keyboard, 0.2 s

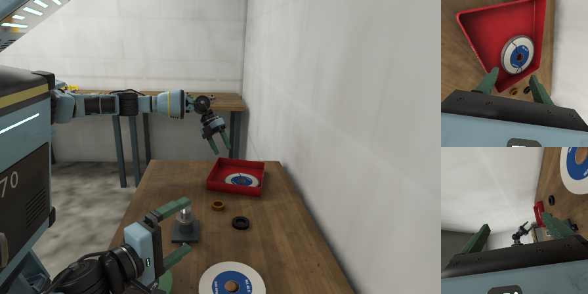R -65 367 465, 66 -1 75, -1 100 2, 110. L 20 439 1077, 45 82 -36, 64 -57 -51, 66. Camera 572, 1 37 93, 100 -3 0

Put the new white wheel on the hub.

R> d12 f13 s23 k3 e5 j1
